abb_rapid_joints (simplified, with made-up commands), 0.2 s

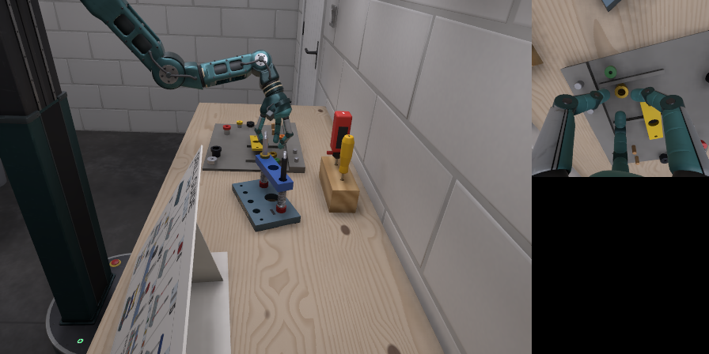R joints -9 30 71 -32 -77 -126, 588 18 75, 0 -1 -100, -70 71 0, 36, tips 0 -27 152, 23 13 152, -23 13 152. Torso joints 791. Base. Camera 499 -1008 547, 6 86 -51, 100 -4 4
MoveAbsJ [-8.6,30.1,71.2,-32.4,-77.4,-125.9], v10, fine, tool0;
g_MoveTo 36.4;
Set_thumb [0.0,-26.6,151.9];
Set_index [23.0,13.3,152.3];
Set_middle [-22.7,13.1,152.4];
Set_torso [791.1];
Set_base [0.0,0.0,0.0];

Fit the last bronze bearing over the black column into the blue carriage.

MoveAbsJ [-8.6,29.6,70.5,-32.1,-76.0,-125.1], v50, fine, tool0;
g_MoveTo 36.6;
Set_thumb [0.0,-27.4,152.0];
Set_index [22.2,12.6,152.2];
Set_middle [-22.4,13.0,152.3];
Set_base [0.2,0.0,0.0];
